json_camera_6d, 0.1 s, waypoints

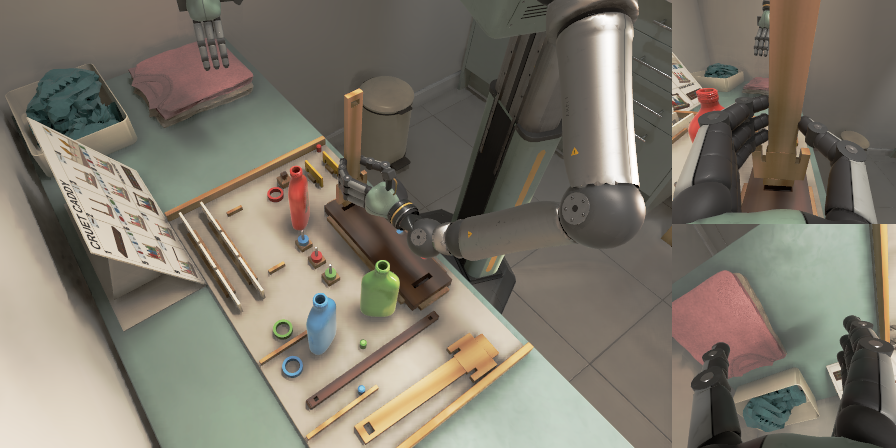R -309 -449 1225, 0 60 80, 24 78 -58, 126, tips 0 -75 145, 23 74 147, 0 74 147, -23 74 147. L 41 -124 1059, -58 -65 49, 81 -47 34, 30, tips 0 24 144, 23 -24 147, 0 -23 147, -23 -23 146. Base. Camera 949, -1 -60 -80
{"right": {"position": [-0.309, -0.449, 1.225], "rotation": [0.970, -0.193, 0.145, 0.241, 0.777, -0.581], "gripper": 0.126, "thumb": [0.000, -0.075, 0.145], "index": [0.023, 0.074, 0.147], "middle": [0.000, 0.074, 0.147], "ring": [-0.023, 0.074, 0.147]}, "left": {"position": [0.041, -0.124, 1.059], "rotation": [-0.008, -0.595, -0.804, 0.814, -0.470, 0.340], "gripper": 0.030, "thumb": [0.000, 0.024, 0.144], "index": [0.023, -0.024, 0.147], "middle": [0.000, -0.023, 0.147], "ring": [-0.023, -0.023, 0.146]}, "base": [0.000, 0.000, 0.000]}

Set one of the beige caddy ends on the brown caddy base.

{"right": {"position": [-0.309, -0.449, 1.225], "rotation": [0.970, -0.200, 0.137, 0.242, 0.776, -0.582], "gripper": 0.126, "thumb": [0.000, -0.075, 0.145], "index": [0.023, 0.074, 0.147], "middle": [0.000, 0.074, 0.147], "ring": [-0.023, 0.074, 0.147]}, "left": {"position": [0.041, -0.120, 1.065], "rotation": [-0.009, -0.592, -0.806, 0.813, -0.474, 0.339], "gripper": 0.016, "thumb": [0.000, 0.003, 0.136], "index": [0.023, -0.011, 0.143], "middle": [0.000, -0.011, 0.143], "ring": [-0.023, -0.013, 0.143]}, "base": [0.000, 0.000, 0.000]}
